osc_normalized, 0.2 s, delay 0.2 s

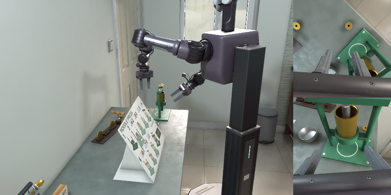R 382 124 138, 36 74 -57, 90 -44 -1, 93. L 523 267 200, -1 0 -100, -13 -99 0, 42. Base. Camera -1018 1195 809, 80 -49 -36, -53 -85 -3

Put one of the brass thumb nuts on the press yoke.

[-0.002, 0.001, 0.001, 0.000, 0.000, 0.000, -0.69, 0.106, -0.031, -0.256, -0.004, 0.005, 0.434, 0.24, 0.000, 0.000, 0.000]
